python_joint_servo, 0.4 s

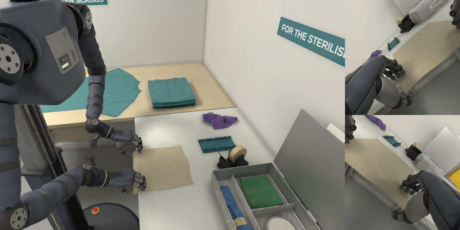R joints 10 38 -89 100 -56 -53 102, 294 -74 859, 31 13 -94, 87 36 34, 51, tips 15 14 125, 21 79 126, 4 80 125, -12 80 122, -27 82 109. L joints -7 35 -78 101 -61 -72 110, 247 129 860, 34 2 -94, -94 -7 -34, 50, tips 15 -14 124, 21 -79 125, 4 -79 126, -13 -80 122, -28 -81 110. Torso joints 937. Base. Camera 496 -663 1611, -6 83 -56, 100 6 -1
right.servo_j([0.168, 0.666, -1.557, 1.743, -0.981, -0.920, 1.773])
right.gripper.move(0.051)
right.move_thumb(0.015, 0.014, 0.125)
right.move_index(0.021, 0.079, 0.126)
right.move_middle(0.004, 0.080, 0.125)
right.move_ring(-0.012, 0.080, 0.122)
right.move_little(-0.027, 0.082, 0.109)
left.servo_j([-0.127, 0.618, -1.367, 1.758, -1.072, -1.263, 1.911])
left.gripper.move(0.050)
left.move_thumb(0.015, -0.014, 0.124)
left.move_index(0.021, -0.079, 0.125)
left.move_middle(0.004, -0.079, 0.126)
left.move_ring(-0.013, -0.080, 0.122)
left.move_little(-0.028, -0.081, 0.110)
torso.move(0.937)
base.move(0.000, 0.000, 0.000)

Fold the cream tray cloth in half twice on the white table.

right.servo_j([0.133, 0.637, -1.577, 1.629, -1.253, -0.962, 1.988])
right.gripper.move(0.050)
right.move_little(-0.027, 0.081, 0.109)
left.servo_j([-0.145, 0.568, -1.394, 1.620, -1.271, -1.319, 2.049])
left.move_little(-0.028, -0.081, 0.109)
